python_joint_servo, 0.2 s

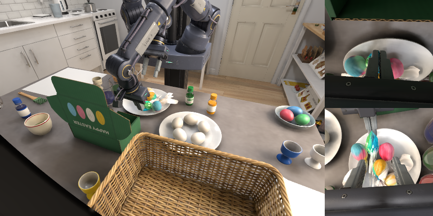R joints -50 50 1 120 -88 41 133, 387 47 150, 56 -4 -82, -8 -100 0, 48. L joints -17 73 -8 64 -8 70 16, 501 54 47, -37 3 -93, -9 -100 0, 2. Torso joints 545. Base. Camera 988 353 454, -75 -31 -59, -38 93 -1
right.servo_j([-0.867, 0.870, 0.018, 2.097, -1.540, 0.711, 2.319])
right.gripper.move(0.048)
left.servo_j([-0.293, 1.275, -0.133, 1.123, -0.144, 1.217, 0.286])
left.gripper.move(0.002)
torso.move(0.545)
base.move(0.000, 0.000, 0.000)

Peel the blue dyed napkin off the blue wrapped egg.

right.servo_j([-0.853, 0.981, -0.027, 1.993, -1.593, 0.671, 2.340])
left.servo_j([-0.274, 1.313, -0.126, 1.044, -0.126, 1.307, 0.281])
left.gripper.move(0.003)
